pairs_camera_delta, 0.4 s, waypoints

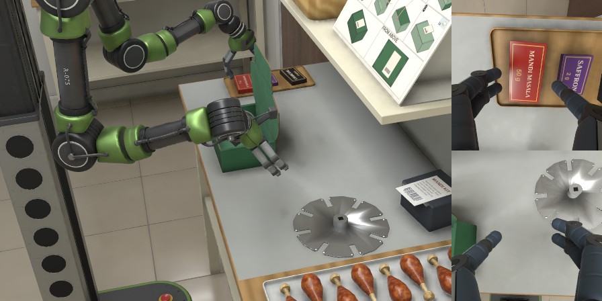R 116 17 1544, 59 56 58, 24 57 -79, 70, tips 0 -44 145, 12 42 147, -12 43 146. L 60 -264 2148, 6 79 61, 99 -13 7, 70, tips 0 44 146, 12 -43 146, -12 -42 146. Base. Camera 996, -7 -84 -54

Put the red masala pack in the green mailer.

R: grip=+1 thumb thumb_x=+0 thumb_y=+0 thumb_z=+0 index index_x=+0 index_y=+0 index_z=+0 middle middle_x=+0 middle_y=+0 middle_z=+0 | L: position x=+1 y=+33 z=+21 rotation rx=+0.0 ry=-0.4 rz=-0.3 grip=-29 thumb thumb_x=+0 thumb_y=-13 thumb_z=-1 index index_x=+0 index_y=+11 index_z=+0 middle middle_x=+0 middle_y=+11 middle_z=+0 | base forward=+0 left=+0 turn_left=+0.0
